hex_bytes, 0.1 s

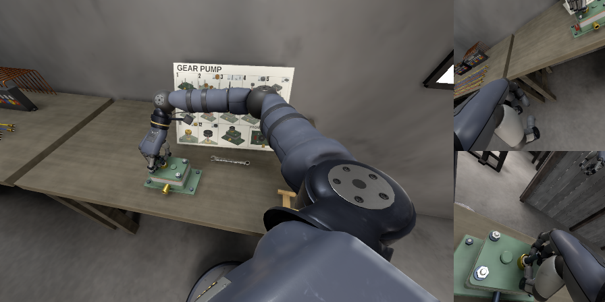R -237 465 355, -2 100 -5, -44 -5 -90, 7, tips 18 31 104, 19 63 106, 6 43 70, -10 41 62, -22 40 56. L -532 317 -85, 0 100 0, 21 0 -98, 9, tips 18 -30 107, 18 -64 108, 6 -43 74, -10 -40 66, -22 -39 60. Base. Head -42 48. Camera 1417, 0 74 67, 100 0 0

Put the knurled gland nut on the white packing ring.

7FA805795800800800E768017F280380080080080080180D8007F980D800800800800800800800800800E7D800800800800800800800800800800800800800800800800800800800800
